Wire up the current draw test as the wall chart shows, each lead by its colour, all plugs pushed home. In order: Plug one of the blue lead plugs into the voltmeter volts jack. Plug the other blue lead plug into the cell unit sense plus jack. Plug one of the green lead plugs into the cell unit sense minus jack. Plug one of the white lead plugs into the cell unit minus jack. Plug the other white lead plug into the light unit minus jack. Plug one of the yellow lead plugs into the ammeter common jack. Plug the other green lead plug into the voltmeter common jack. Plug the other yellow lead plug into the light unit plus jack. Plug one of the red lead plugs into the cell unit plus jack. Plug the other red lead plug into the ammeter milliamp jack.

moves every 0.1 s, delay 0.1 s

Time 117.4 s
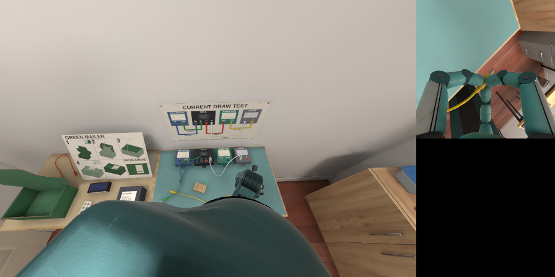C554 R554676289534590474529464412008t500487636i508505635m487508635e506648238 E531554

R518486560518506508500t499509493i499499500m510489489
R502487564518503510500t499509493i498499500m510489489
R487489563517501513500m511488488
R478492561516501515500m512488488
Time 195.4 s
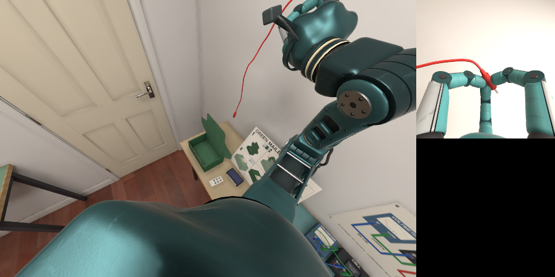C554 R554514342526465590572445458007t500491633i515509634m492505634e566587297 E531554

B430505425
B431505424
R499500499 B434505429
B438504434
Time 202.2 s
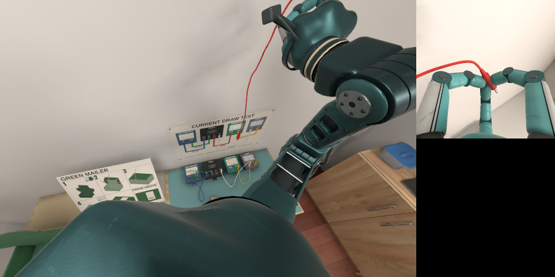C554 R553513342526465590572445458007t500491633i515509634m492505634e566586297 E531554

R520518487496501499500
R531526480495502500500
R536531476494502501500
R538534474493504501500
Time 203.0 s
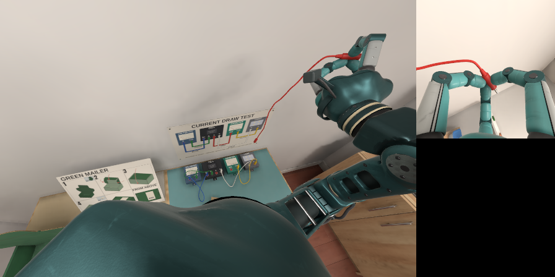C554 R578537326536478591570441459007t500491633i515509634m492505634e576603270 E531554

R535538476496510505500
R534539477496512506500
R533540478496513506500
R531542480496513506500
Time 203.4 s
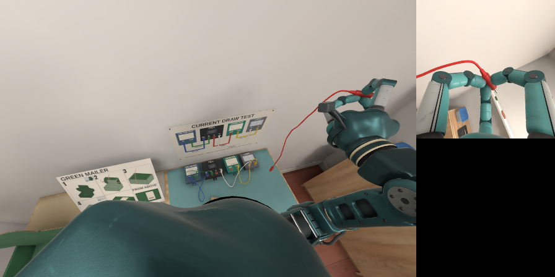C554 R593553316550487586567444452007t500491633i515509634m492505634e572615258 E531554

R529543481496514507500
R526545482495514509500
R523547483495514509500
R519550485495514510500
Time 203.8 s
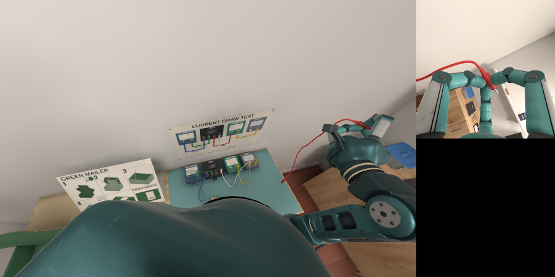C554 R605572307566498575563448443007t500491633i515509634m492505634e563626251 E531554

R514552486494514511500
R508553489494512513500
R502554492494511514500
R497555494494510515500
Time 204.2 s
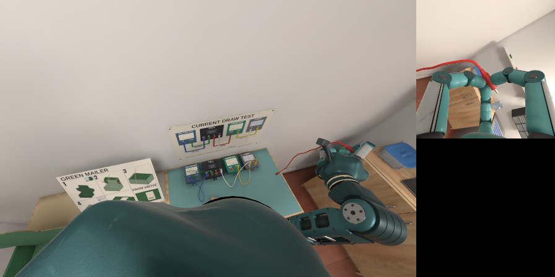C554 R611597301579518559560454435007t500491633i515509634m492505634e547638249 E531554

R492555495493510515500
R486554495494509516500
R482552495494508517500
R478550495495508518500
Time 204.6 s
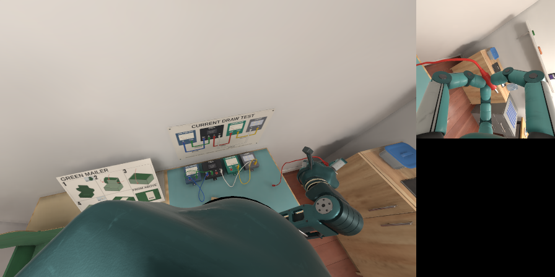C554 R607618299579538548560461431007t500491633i515509634m492505634e536642249 E531554

R475549494495508518500
R471547492495508519500
R468545490496508519500
R466542488496509520500
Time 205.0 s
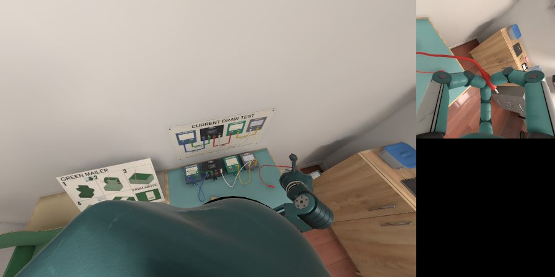C554 R595639296571561535561472426007t500491633i515509634m492504634e524646247 E531554

R465540486496510520500
R463538485496511520500
R462538485496511521500
R462537484496512522500
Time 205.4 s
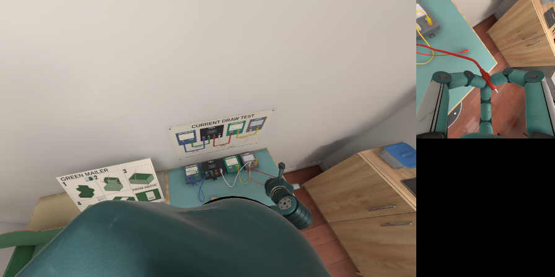C554 R580656289555581522556484418007t500491633i515509634m492504634e512648243 E531554

R462537483496513522500
R463537483497514522500
R464539484497514522500
R467541486497515523500
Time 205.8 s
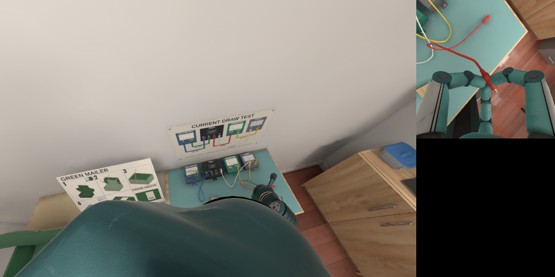C554 R561675281526596508540497408007t500491633i515509634m492504634e499648237 E531554

R470543488497516523500
R475545490498518523500
R480547493500519522500
R487547496501520521500
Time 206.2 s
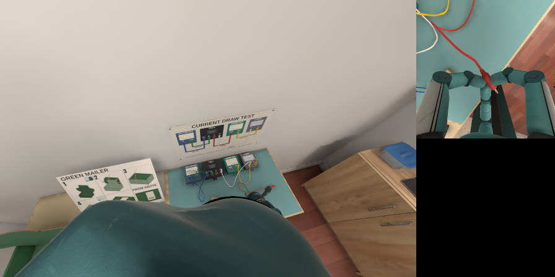C554 R551691277498600503518503402007t500491633i515509634m492504634e495647236 E531554

R492546499501520519500
R497541500502519517500
R499536500502518514500
R500529500502516512500
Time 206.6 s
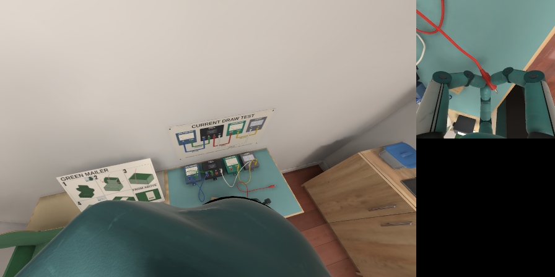C554 R547710277472596510489507401007t500491633i515509634m492504634e496647238 E531554

R499524501501513510500
R500518501501511508500
R499513500501508506500
R500506500501505503500
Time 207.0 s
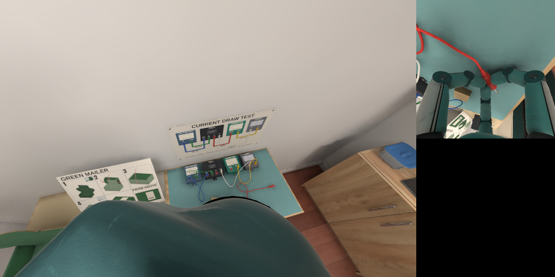C554 R546719278461590518469506405007t500491633i515509634m492505634e501648240 E531554

hold
hold
R498504499
Rt500504496i485491491m509495491
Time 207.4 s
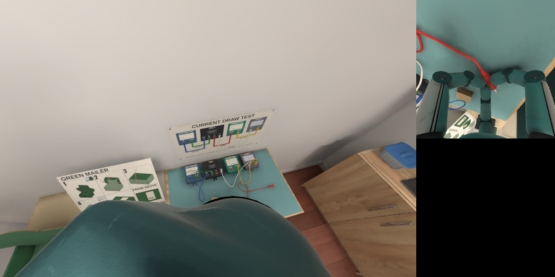C554 R547719278461590519467506406007t500491633i515509634m492505634e501648240 E531554

Rt500495501i495497498m498501498
Rt500488504i502501502m490505502
Rt500487503i503502502m489506502
Rt500489503i504503503m490506503
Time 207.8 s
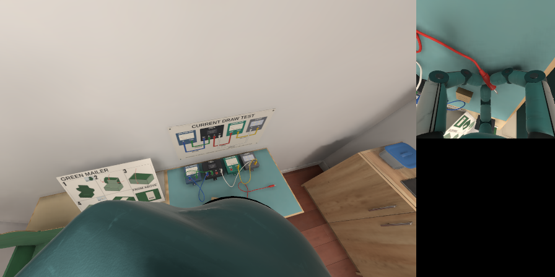C554 R547719278461590519467505406015t500484636i515508634m487507635e501648240 E531554

R498503500t500496500i506503503
Rt500500499i506504504m499501501
R498502500t500502499i507504504
R498496499i507504504
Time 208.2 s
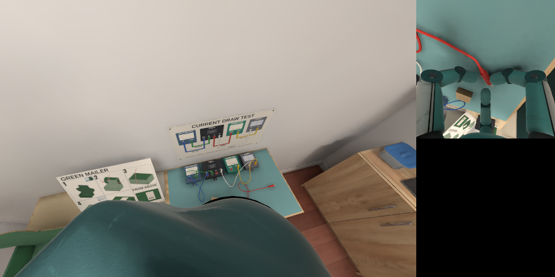C554 R547719278461590519467506406025t500478636i515509634m480511637e501648240 E531554

R498488499i508504504
R500479500i506503503
R500474500i499500499
R499482500i497498498
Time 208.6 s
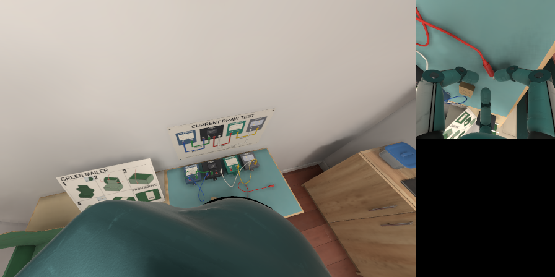C554 R546713277461590519467506406029t500479636i522513639m481511637e499648239 E531554

R499493500
hold
hold
hold
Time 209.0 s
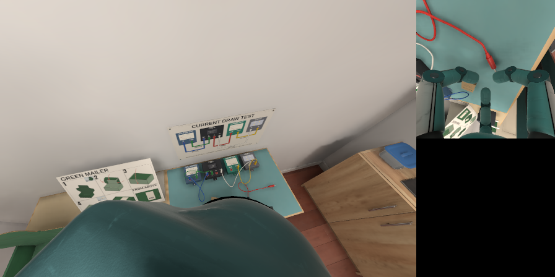C554 R546710277460590519467506406027t500479636i519511637m481511637e499648239 E531554

hold
R500492499500494497500
R499486499500488494500
R498488499501481491500
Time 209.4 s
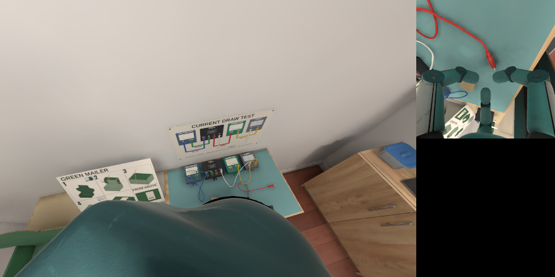C554 R546708277462591517472507404027t500479636i519511637m481511637e499648239 E531554

R498495499502476489500
R499499499502471487500
R500502500503470486500
R501504502504469486500
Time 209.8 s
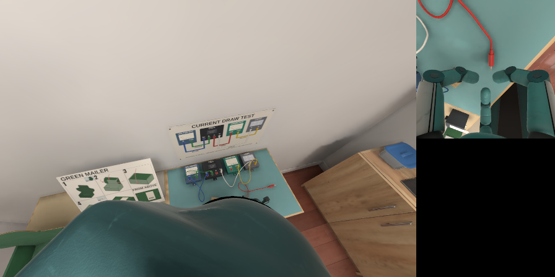C554 R546706276476597507515511402027t500479636i519511637m481511637e499648238 E531554

R501506503504469486500
R500507503504469486500
R499507503504469487500
R499507503505469487500
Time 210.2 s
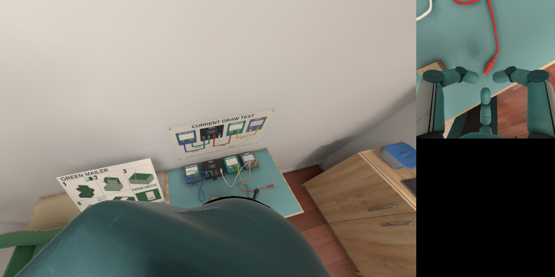C554 R546709278494600506559508419027t500479636i519511637m481511637e499648237 E531554

R500507503505469487500
R500507502504469487500
R500507501504469487500
R500507500504469487500
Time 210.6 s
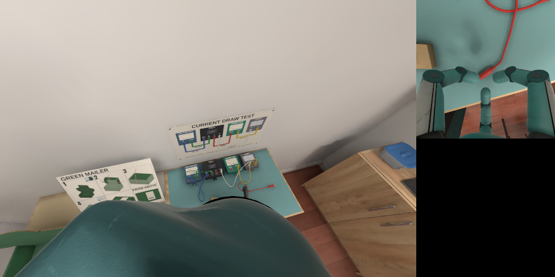C554 R547712279509599512589498454027t500479636i519511637m481511637e498648236 E531554

R501506500503469487500
R502504501503469487500
R502502502504469487500
R502500502504468487500
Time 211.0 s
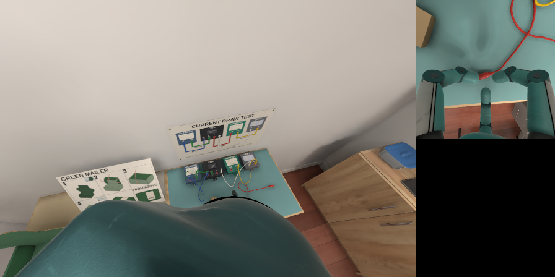C554 R548714279518596522598484491027t500479636i519511637m481511637e496647235 E531554

R501499502503468488500
R500498502503468490500
R500498501503467491500
R500498501502467491500
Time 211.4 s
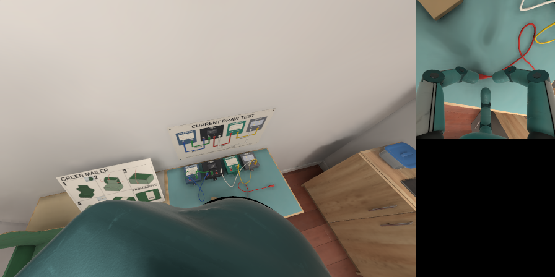C554 R548713280520591536588467534027t500479636i519511637m481511637e495647234 E531554

R500498500501467492500
R500498500500466493500
R500498499500466495500
R501499499499466497500
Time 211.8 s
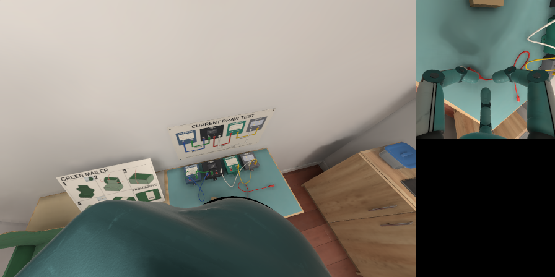C554 R548712280507589546554458573027t500479636i519511637m481511637e496647234 E531554

R502500498497466498500
R502500498496466499500
R501500498496466500500
R502499499496467501500
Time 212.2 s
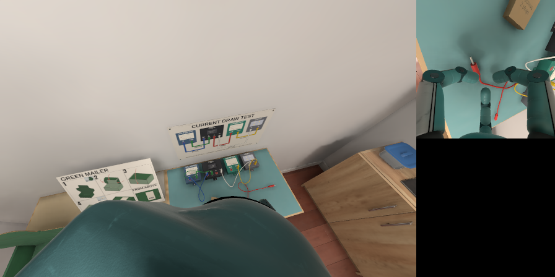C554 R548712279489590542517460590027t500479636i519511637m481511637e500648236 E531554

R501498498495467502500
R500497499494466503500
R499496499494466504500
R499495499493467505500
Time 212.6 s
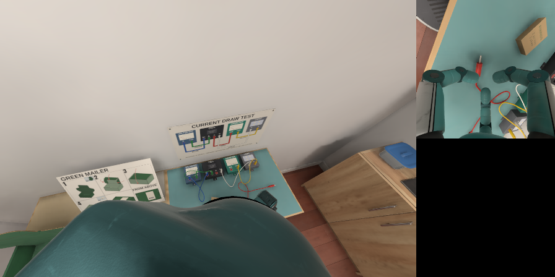C554 R547711278469592525473467591027t500479636i519511637m481511637e507648240 E531554

R499494498493468505500
R500494498492470505500
R501496498492472505500
R501498499493475505500
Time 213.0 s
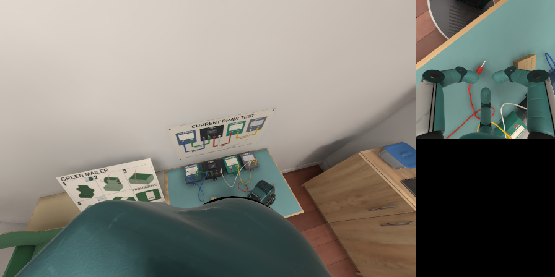C554 R547709277457590498438473574027t500479636i519511637m481511637e512648245 E531554

R501501499494478505500
R502505499494482504500
R502510500495485503500
R500515500497490502500
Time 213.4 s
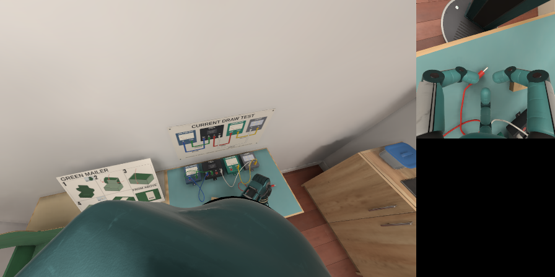C554 R548711275455586474419474553027t500479636i519511637m481511637e516647251 E531554

R499518500499494501500
R499512499
R500504500500499500500
hold
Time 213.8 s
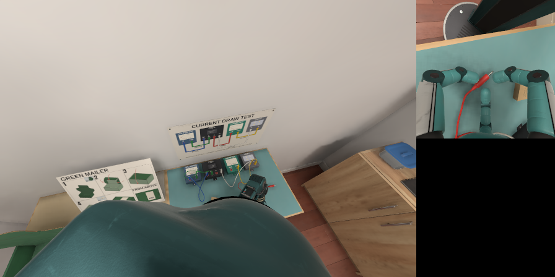C554 R547715275456585471417473548027t500479636i519511637m481511637e516647252 E531554

R500500500
R500501500
R497505502
R495508504
R496510503
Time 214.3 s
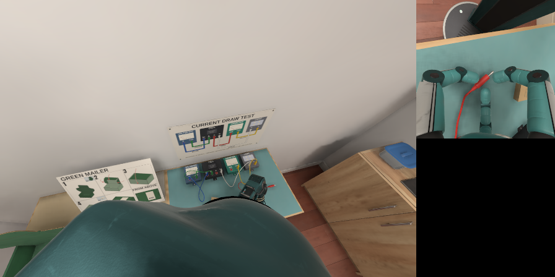C554 R546717276456585470417473548027t500479636i519511637m481511637e517647252 E531554

R499510501
R500510501
R500508500
R500508500t500502501i498499500m502499500
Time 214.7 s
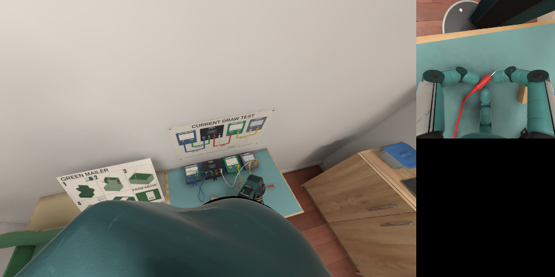C554 R546720277456585470416473548026t500479635i519511637m482510636e518647253 E531554

Rt500504501i496497500m504498500
hold
Rt500504501i496497500m503498501
Rt500503501i496497500m503498501
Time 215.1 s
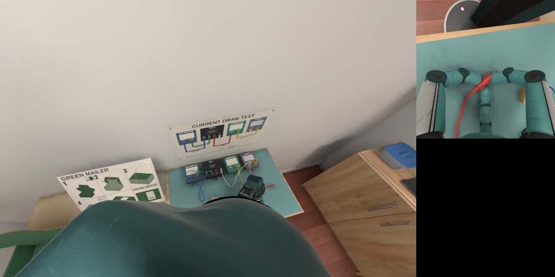C554 R547720277457586471416474548018t500483636i516509637m485508635e518647254 E531554

Rt500503501i496497500m503498501
Rt500504501i499500500m503498501
Rt500499501m501499501
Rt500502498i495497497m503498497
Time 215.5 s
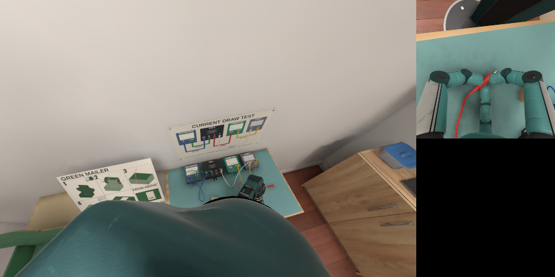C554 R547720278457586472416473548013t500486637i513508637m487507636e518647254 E531554

hold
hold
R498503497m504498497
R498501497t500503498i496498498m505497497
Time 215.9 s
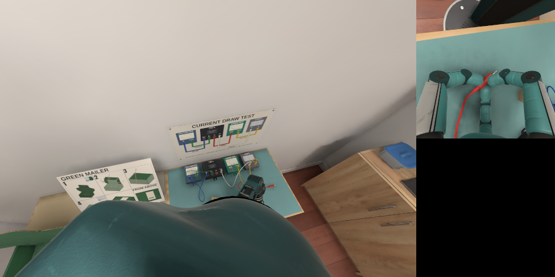C554 R547720277457586472416473548011t500486636i511506634m487507635e518647253 E531554

R498499497m506497497
R498496498t500504497i496498498m507496496
R498492498t500505497m508495495
R499489499t500506496i497498499
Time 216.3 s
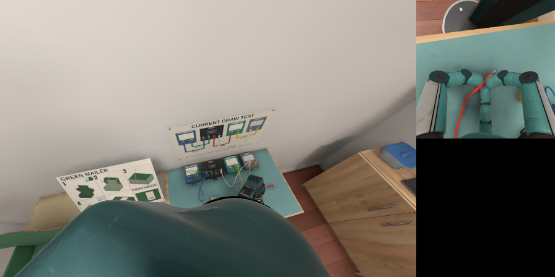C554 R546719276456585471417473548008t500486636i508504632m488507636e517647252 E531554

R500486500t500507496m509494494
R501484501i498499501
R500489500i499500501m509494493
hold
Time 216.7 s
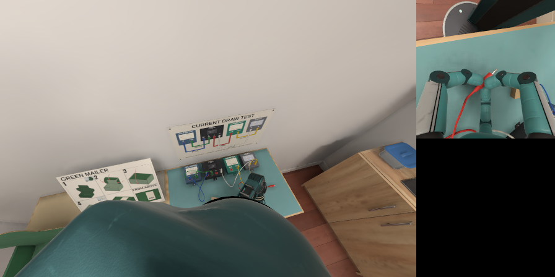C554 R546713276456585471416473548007t500487636i506504632m488507637e516647251 E531554

Rt500507495i500500501m509493492
R500500500m509493492
R501498501m509493492
R503485502501500498500m509493492
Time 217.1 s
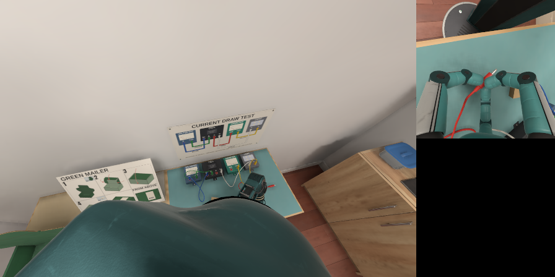C554 R546713276456585471417473548007t500487636i506504632m488507636e516647252 E531554

R504471504503498496500i501500502m509492492
R503459507509496490500m509492491
R502452511514494484500t500508494i500500501m510491490
R499448515518492479500t500509493i499499500m511491489
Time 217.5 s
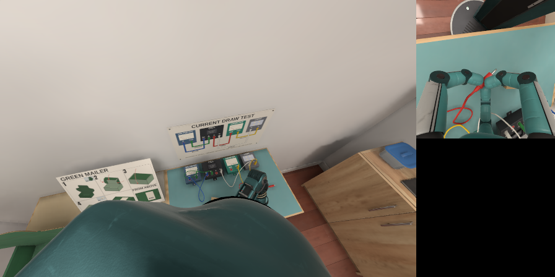C554 R548700279466591477412478543007t500487636i506504633m488507636e513647248 E531554

R495448520520491476500t500510492i497498500m512490488
R489448528521492477500i498498500m512490487
R484449536520494478500m512489487
R477463548519496480500m512489487
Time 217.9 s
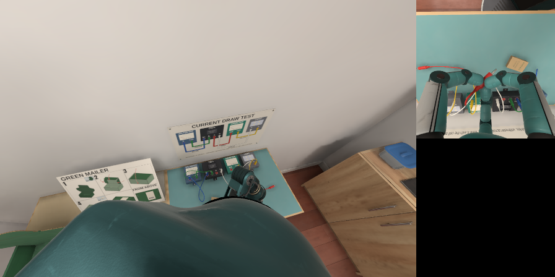C554 R546678290500600502404499529007t500487636i506504632m488507636e506648239 E531554

R471480557518497482500i498499501m512489487
R466493561518496483500m512489487
R462499561518496483500m512489487
R456503556517499483500m512488487
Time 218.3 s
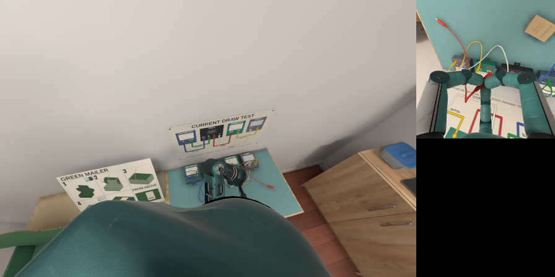C554 R534670313526593528405519526007t500487636i506504633m488507636e507648241 E531554

R453507550515501484500i499499501m512488486
R458522538512502487500m512488486
R468538526508502490500i499499502m512488486
R481547514505501494500t499511491i500500502m512488486
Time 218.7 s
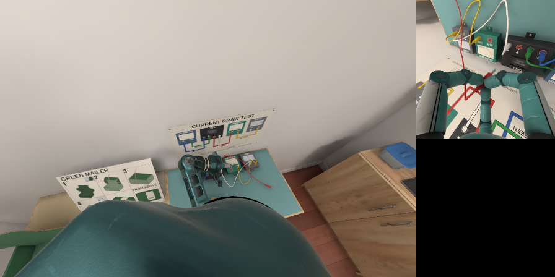C554 R518676332546578543412534533007t500487636i506504633m488507636e502647252 E531554

R490547505503501497500m512488486
R497541498m512488486
R500535495t499510492i500500503m512488487
R501528494500500501500m512488487
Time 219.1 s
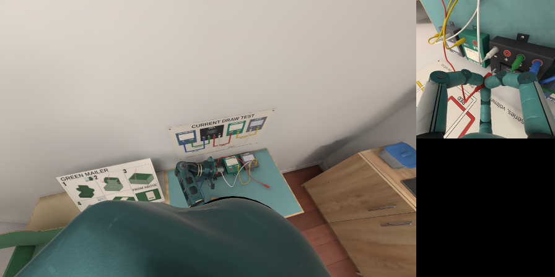C554 R514694334550574545414537536007t500487636i507504633m488507636e499646256 E531554

R501522494499501501500i501500503m512488486
R501512497t499509492i502501503m510489488
Rt500508495i495497496m510494493
R500500500500500501500
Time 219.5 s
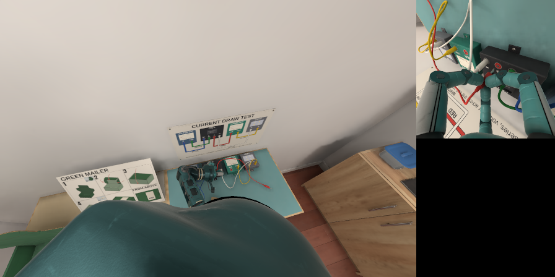C554 R514702332550574544414537536008t500487636i508504634m488507636e499646257 E531554

hold
hold
hold
hold
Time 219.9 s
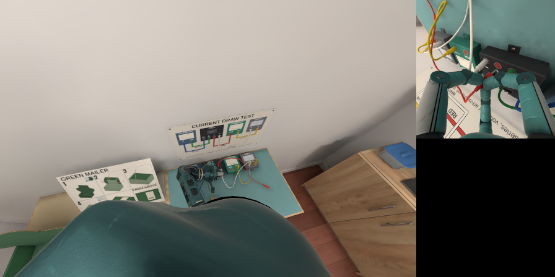C554 R514702332550574544414536536005t500487637i504502631m488507637e499646256 E531554

R500503497501500500500
R500505494502500501500
R500506497
R500505502
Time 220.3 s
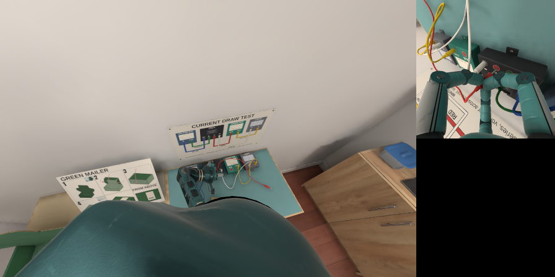C554 R514703331549574546414535537005t500487637i504502631m488507637e499646255 E531554

R501504506
R501504506
R501504504
R500503501
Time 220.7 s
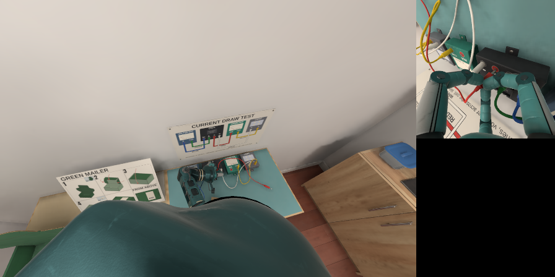C554 R515705333549574546414535537004t500487637i504502631m488507637e499646257 E531554

Rt500509495i498499500m511493492
Rt500510494i497498499m513493491
Rt500511493i495497498m514492490
R500503500i495497497m515492489
